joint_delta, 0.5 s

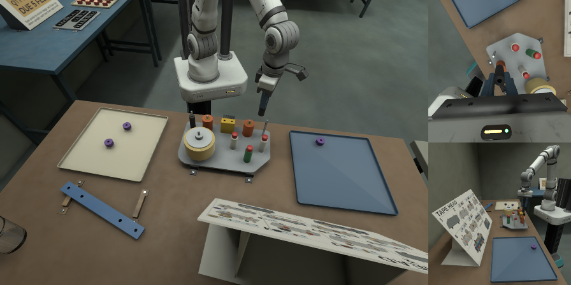R joints -17 10 113 0 56 -32, 479 128 220, 0 -1 -100, 76 -65 1, 20. Torso joints 585. Base. Camera 980 -186 721, -59 16 -79, 24 97 2

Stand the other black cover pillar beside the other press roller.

R466537497505465536480 B500500500
